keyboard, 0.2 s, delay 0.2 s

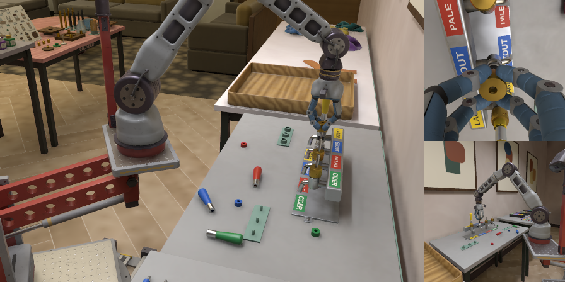R 353 528 1191, 1 100 0, -93 1 38, 4, tips 20 -10 145, 18 10 145, -18 8 145, -18 -11 145. Base. Camera 700, 1 45 89, 100 -2 0

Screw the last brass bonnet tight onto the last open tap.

> f13 x4
